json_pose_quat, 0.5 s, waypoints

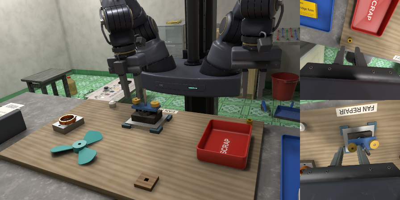R 457 -41 112, 0 8 -100, 3 100 8, 36. L 399 293 125, 1 0 -100, 17 -98 0, 26. Base. Camera 1042 335 386, -80 -44 -40, -44 89 -9
{"right": {"position": [0.457, -0.041, 0.112], "rotation": [0.001, -0.013, -0.999, -0.042], "gripper": 0.036}, "left": {"position": [0.399, 0.293, 0.125], "rotation": [0.000, 0.996, 0.087, 0.003], "gripper": 0.026}, "base": [0.000, 0.000, 0.000]}

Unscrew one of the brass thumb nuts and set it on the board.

{"right": {"position": [0.457, -0.036, 0.106], "rotation": [0.024, -0.581, -0.813, -0.034]}}
